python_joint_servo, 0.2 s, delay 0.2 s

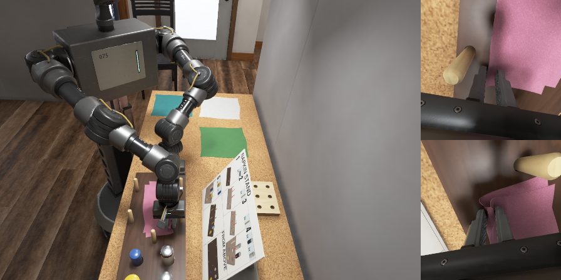R joints 83 -4 -129 36 -60 25 -3, 657 -134 45, 0 -1 -100, -61 -79 0, 16. L joints 87 -7 -119 77 -61 2 138, 497 -13 46, 1 0 -100, -61 -80 0, 16. Torso joints 793. Base. Camera 1126 -419 934, -54 53 -65, 66 75 6
right.servo_j([1.456, -0.065, -2.246, 0.635, -1.044, 0.434, -0.052])
right.gripper.move(0.016)
left.servo_j([1.511, -0.122, -2.077, 1.348, -1.071, 0.042, 2.417])
left.gripper.move(0.016)
torso.move(0.793)
base.move(0.000, 0.000, 0.000)

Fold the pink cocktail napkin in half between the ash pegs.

right.servo_j([1.478, -0.068, -2.247, 0.632, -1.059, 0.465, -0.066])
left.servo_j([1.532, -0.109, -2.061, 1.365, -1.087, 0.060, 2.418])
